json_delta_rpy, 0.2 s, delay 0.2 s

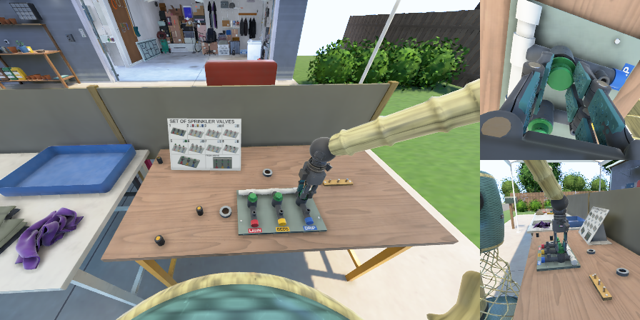R 574 -290 100, 0 1 -100, -100 -6 0, 28. Base. Head 0 41. Camera 135 -1 667, 76 -1 -65, -1 -100 0

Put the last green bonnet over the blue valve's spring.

{"arm": {"position": {"x": -0.1, "y": -0.1, "z": -3.5}, "grip": 0.21}}
